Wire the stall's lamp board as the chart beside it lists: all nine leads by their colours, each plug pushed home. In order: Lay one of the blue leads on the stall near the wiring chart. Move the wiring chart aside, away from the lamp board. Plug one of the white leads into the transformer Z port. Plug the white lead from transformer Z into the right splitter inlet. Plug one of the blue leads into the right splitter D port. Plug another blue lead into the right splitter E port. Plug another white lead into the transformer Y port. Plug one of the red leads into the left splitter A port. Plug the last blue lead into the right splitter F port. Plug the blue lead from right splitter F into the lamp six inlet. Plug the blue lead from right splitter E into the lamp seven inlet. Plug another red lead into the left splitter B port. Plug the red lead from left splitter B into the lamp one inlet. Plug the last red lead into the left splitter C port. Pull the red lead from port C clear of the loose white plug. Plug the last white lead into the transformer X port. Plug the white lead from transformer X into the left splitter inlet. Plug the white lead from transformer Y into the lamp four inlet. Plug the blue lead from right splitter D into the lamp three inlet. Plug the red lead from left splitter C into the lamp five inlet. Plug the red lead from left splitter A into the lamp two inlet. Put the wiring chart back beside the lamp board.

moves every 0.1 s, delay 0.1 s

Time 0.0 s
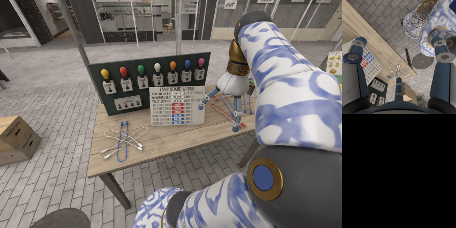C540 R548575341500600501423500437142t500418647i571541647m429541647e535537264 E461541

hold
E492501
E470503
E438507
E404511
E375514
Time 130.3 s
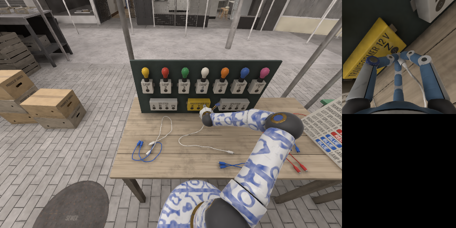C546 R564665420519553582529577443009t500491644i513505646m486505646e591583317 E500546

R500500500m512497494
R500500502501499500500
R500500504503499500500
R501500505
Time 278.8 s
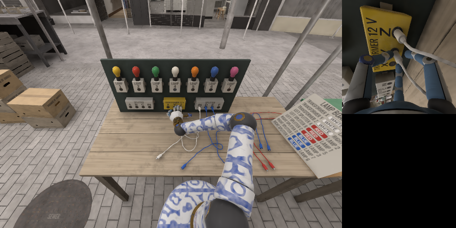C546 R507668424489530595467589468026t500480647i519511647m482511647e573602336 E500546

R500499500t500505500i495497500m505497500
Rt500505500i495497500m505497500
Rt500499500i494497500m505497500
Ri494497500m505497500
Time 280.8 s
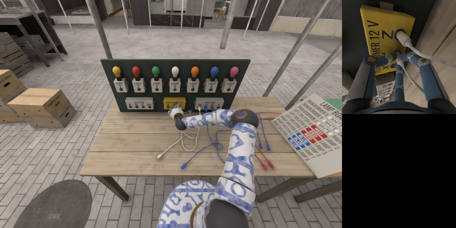C546 R507667426487539591468586459010t500486645i510507646m490507646e573596335 E500546

hold
R500501500
hold
Rt500520489i474485481m524486481
Rt500507497i490494495m509495495
Rt500499500i501500500m499500500
Rt500499500i501500500m499500500
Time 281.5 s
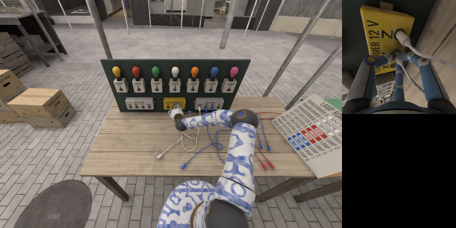C546 R507667426487538591468586460012t500484646i512507647m489507646e572596335 E500546

Rt500499500i501501500m499501500
Rt500499499i501501499m499501499
Rt500495499i506504499m494504499
Rt500490501i509505500m491505500
Rt500489501
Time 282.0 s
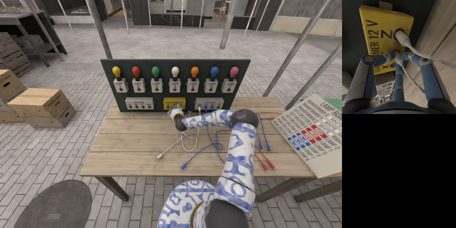C546 R507668426487539591468586459025t500478645i517511646m484510646e572596335 E500546

Rt500495501
R500499500t500499501i502500500
R501495495
R503490488i501500500m499500500
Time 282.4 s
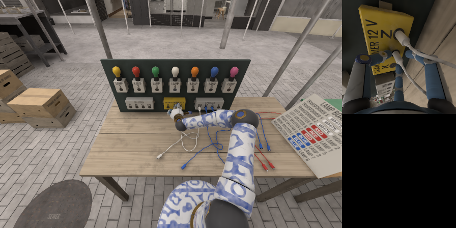C546 R507667426487538591468586459034t500474646i522513647m479513646e573596334 E500546

R507482477
R509475468
R510471463
R509473464
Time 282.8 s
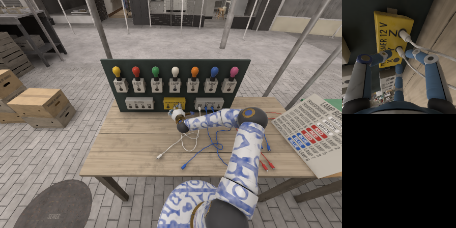C546 R510659415487539591468586459035t500474647i522513647m478513646e578586328 E500546

R506483477
hold
hold
hold
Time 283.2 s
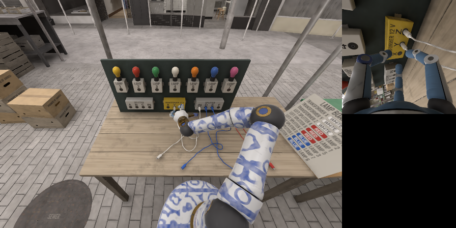C546 R512653408487539591468586459035t500474647i522513647m478513646e581581324 E500546

hold
R506497501500502500500
R519491504500507500500
R538482507499514500500
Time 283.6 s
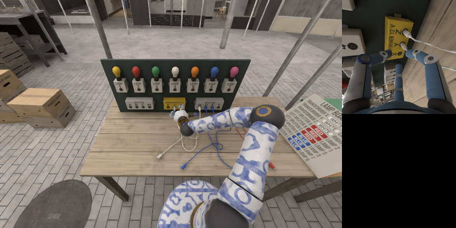C546 R514653408489539592467586460035t500474647i522513647m478513646e581580323 E500546

R557474506498522501500
R574467501498529501500e507471474
R584462492497534501500e506468469
R588459479495538502500e502464464
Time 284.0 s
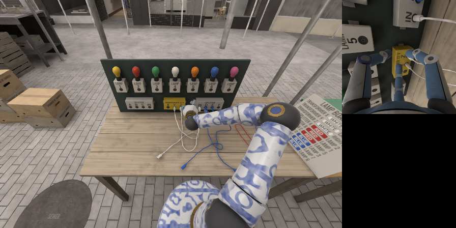C546 R540641409519541589455584471036t500474647i522513647m478513646e584568313 E500546

R585458464494540502500e497462461
R576461452493540503500
R563465443492539503500
R547470440492536504500
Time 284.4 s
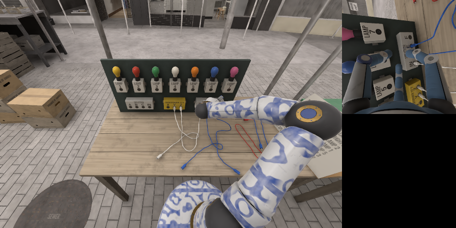C546 R575625392559549564441580493036t500474647i523513647m478513646e582553296 E500546

R532476441492531504500
R520482447492526504500
R511487458493521503500
R505491472495514502500
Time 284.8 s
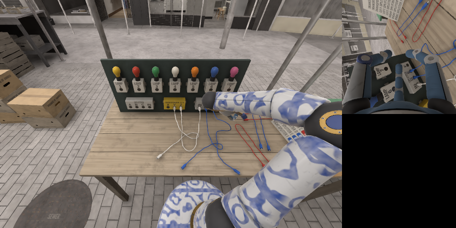C546 R587616368575558531437577510036t500474647i523513647m478513646e576544285 E500546

R502495485497508501500
hold
hold
hold
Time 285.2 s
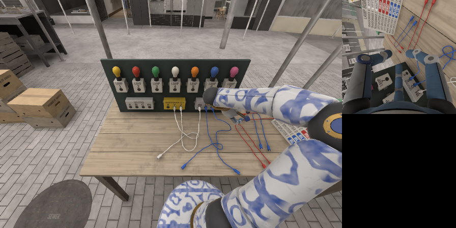C546 R588615362577560522437576514036t500474647i523513647m478513646e574543283 E500546

hold
R504502501499503502500
R512506502499507505500
R521511504499512507500
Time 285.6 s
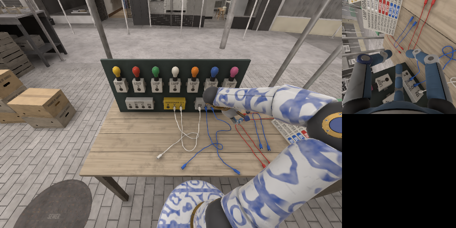C546 R589615363577561519436575515036t500474647i523513647m478513646e576544285 E500546

R529517504499517509500
R536525504498522512500
R542534502496526513500
R545543498493529512500e521535532
